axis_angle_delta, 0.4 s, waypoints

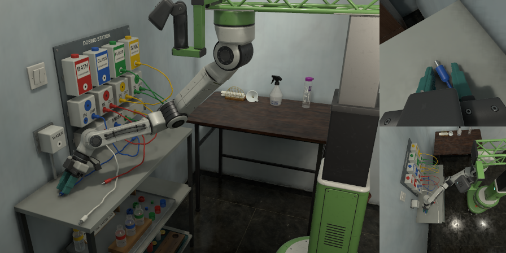R 910 319 22, 25 62 -74, 93 -37 0, 32. Base. Camera -60 1290 842, 37 -84 -40, -92 -39 -2

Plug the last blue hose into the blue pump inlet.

position: 0.1 0.1 -0.2; rotation: -0.10 -0.03 -0.99 0.2; gripper: 0.0
base: 0.0 0.0 0.0
